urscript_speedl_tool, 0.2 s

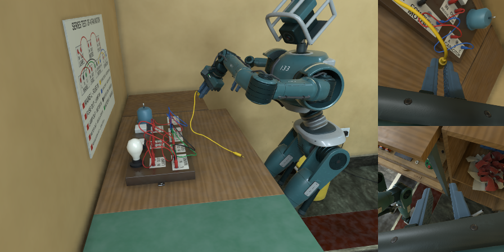R 264 514 1812, -52 71 -46, -67 -1 74, 28. L 34 377 1278, -54 79 31, -37 -55 75, 11. Base. Camera 595, -2 38 92, 100 5 0

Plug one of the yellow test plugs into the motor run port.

speedl(in_tool([0.000, 0.000, 0.000, 0.00, 0.00, 0.00]), a=5) # right
rq_move(190) # right
speedl(in_tool([0.105, 0.035, 0.152, 0.21, 0.32, 0.58]), a=5) # left
rq_move(255) # left
set_base([0.000, 0.000, 0.00])
